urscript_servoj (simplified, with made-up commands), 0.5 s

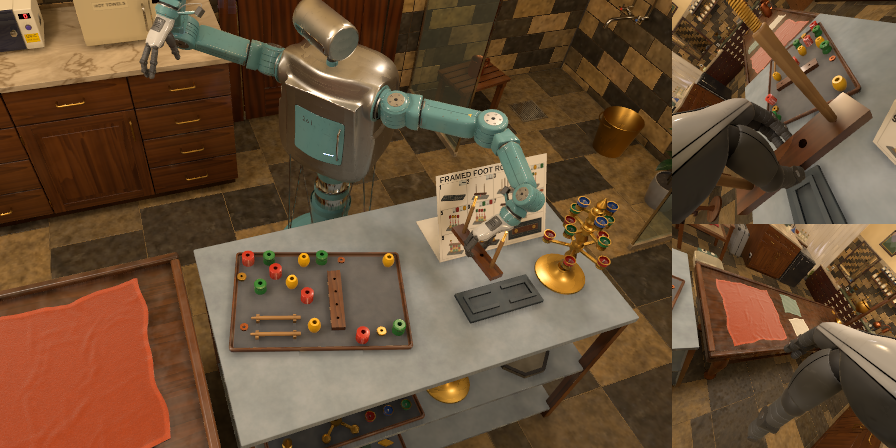R joints 123 58 -55 93 84 -115 31, 445 -363 1315, 0 0 -100, 100 0 0, 96, tips 15 -12 123, 21 106 124, 4 106 125. L joints 81 107 -81 69 133 -75 -78, 291 659 993, 0 0 -100, -83 56 0, 36, tips 15 -22 124, 24 -73 125, 6 -73 125. Torso joints 289. Base. Camera 1470 753 2281, -60 -29 -75, -51 86 7
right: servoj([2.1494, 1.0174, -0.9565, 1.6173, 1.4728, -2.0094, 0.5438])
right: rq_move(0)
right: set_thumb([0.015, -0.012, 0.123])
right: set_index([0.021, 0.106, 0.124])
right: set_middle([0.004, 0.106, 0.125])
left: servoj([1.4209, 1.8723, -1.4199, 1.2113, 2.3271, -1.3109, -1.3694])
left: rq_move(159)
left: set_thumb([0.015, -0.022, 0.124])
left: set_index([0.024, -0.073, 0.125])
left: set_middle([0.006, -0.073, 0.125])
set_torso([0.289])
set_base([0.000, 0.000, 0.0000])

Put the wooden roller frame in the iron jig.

left: servoj([1.3580, 1.9825, -1.5095, 1.3746, 2.3022, -0.9152, -0.9862])
left: rq_move(199)
left: set_thumb([0.017, -0.047, 0.117])
left: set_index([0.022, -0.059, 0.122])
left: set_middle([0.006, -0.061, 0.121])
